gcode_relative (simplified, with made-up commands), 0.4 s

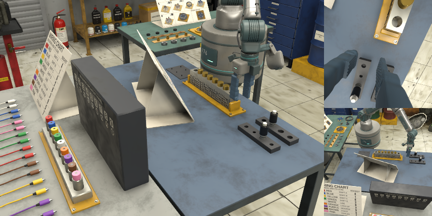R 363 528 119, -2 -2 -100, -100 0 2, 42. Base. Camera 1175 1394 726, -40 -77 -50, -88 47 -2

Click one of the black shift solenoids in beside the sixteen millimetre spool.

G91 G1 X8.9 Y96.0 Z-0.4 A0.0 B-0.3 C0.0 S42.2
